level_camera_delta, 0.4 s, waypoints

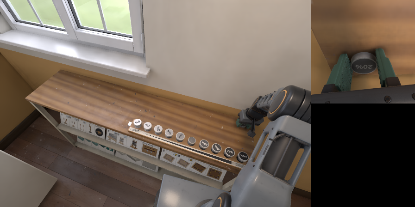R 479 703 436, 2 99 12, -98 0 18, 41. Base. Camera 718, 0 77 64, 100 0 0

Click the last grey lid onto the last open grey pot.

R500480500500499499489 B500500500
